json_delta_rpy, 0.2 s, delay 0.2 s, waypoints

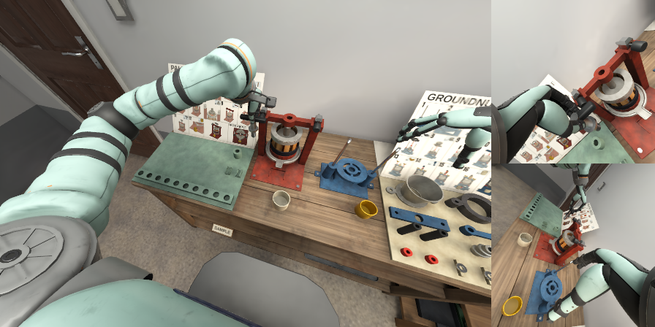R 466 -254 293, -1 0 -100, 50 87 0, 81, tips 13 -10 103, 18 89 104, 3 90 105. L 521 134 256, 0 0 -100, -100 0 0, 10, tips 13 -27 104, 18 -49 105, 4 -50 106. Base. Head 18 46. Camera 150 24 569, 54 21 -82, 30 -95 -5

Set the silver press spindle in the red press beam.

{"right": {"rotation": {"roll": 0.0, "pitch": 0.0, "yaw": -0.3}, "thumb": {"thumb_x": -0.1, "thumb_y": 0.1, "thumb_z": 0.0}, "index": {"index_x": 0.1, "index_y": 0.0, "index_z": 0.0}}, "left": {"position": {"x": 38.0, "y": -69.0, "z": 43.4}, "rotation": {"roll": 0.7, "pitch": 0.0, "yaw": -0.1}, "grip": 0.00, "thumb": {"thumb_x": 3.0, "thumb_y": -25.6, "thumb_z": -10.9}, "index": {"index_x": -1.2, "index_y": 16.6, "index_z": -7.1}, "middle": {"middle_x": 0.2, "middle_y": 9.9, "middle_z": -4.4}}, "base": {"forward": 0.2, "left": -0.7, "turn_left": 0.0}, "head": {"pan": -0.1, "tilt": 0.0}}
